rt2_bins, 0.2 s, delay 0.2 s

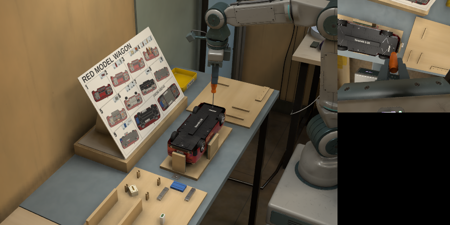R 454 1 219, 1 0 -100, 33 -95 0, 17. Camera -48 1219 983, 40 -72 -57, -88 -48 -2

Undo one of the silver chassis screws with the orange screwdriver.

0 129 129 128 127 128 35 254
